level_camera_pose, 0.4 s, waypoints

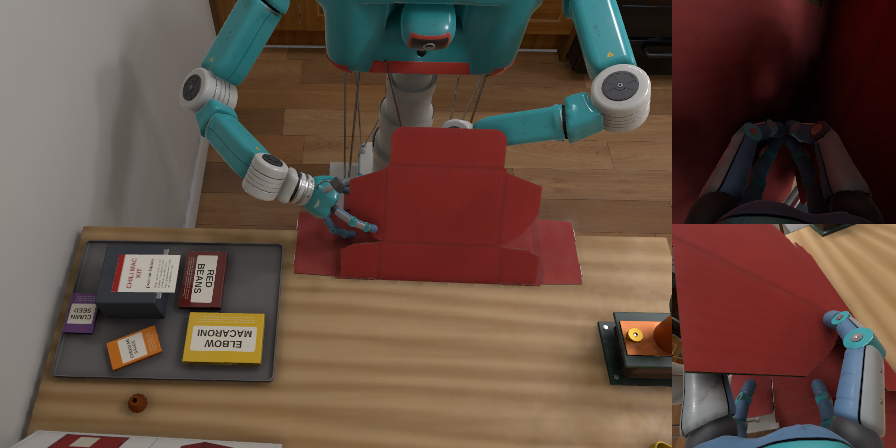R 54 1018 643, 87 49 -3, -45 77 -45, 105, tips 0 -59 123, 61 0 123, 0 59 124, -59 0 123. L 201 1062 592, -15 67 -73, 72 -43 -54, 6, tips 0 10 123, 7 0 122, 0 -10 123, -10 0 123. Base. Camera 1899, 0 86 51, 100 0 0
R514754411587549497455577455105t500500500i500500500m500500500r500500500 L550765398485567427572457446006t500500500i500500500m500500500r500500500 B500500500

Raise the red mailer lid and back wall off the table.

R515750406588547497454584470077t500516500i478500501m500480500r520500500 L551768398485567427572457445014i522500507m500493503
